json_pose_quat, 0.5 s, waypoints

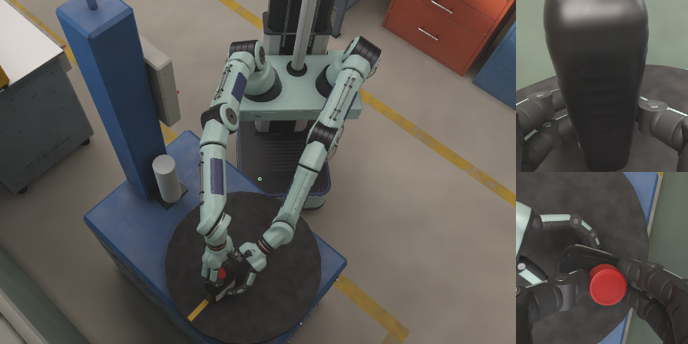R 851 -340 225, 23 5 -97, 79 -60 15, 26, tips 0 -22 173, 15 24 179, -15 29 179. L 841 -326 63, 53 -74 -41, -81 -58 0, 48, tips 0 36 176, 15 -35 178, -15 -34 178. Camera 1280 -322 1726, -47 7 -88, 6 100 5
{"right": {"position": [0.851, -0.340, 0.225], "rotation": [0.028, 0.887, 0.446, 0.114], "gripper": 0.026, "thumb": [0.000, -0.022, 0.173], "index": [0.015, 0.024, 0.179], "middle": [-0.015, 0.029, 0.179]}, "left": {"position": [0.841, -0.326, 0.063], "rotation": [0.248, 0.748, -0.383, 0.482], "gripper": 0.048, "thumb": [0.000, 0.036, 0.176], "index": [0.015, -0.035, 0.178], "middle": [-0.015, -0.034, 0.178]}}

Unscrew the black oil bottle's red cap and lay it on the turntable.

{"right": {"position": [0.852, -0.342, 0.227], "rotation": [0.085, 0.621, 0.774, 0.087], "gripper": 0.011, "thumb": [0.000, -0.002, 0.167], "index": [0.015, -0.003, 0.167], "middle": [-0.015, -0.001, 0.166]}, "left": {"position": [0.840, -0.325, 0.064], "gripper": 0.034, "thumb": [0.000, 0.005, 0.166], "index": [0.015, -0.011, 0.171], "middle": [-0.015, -0.011, 0.171]}}
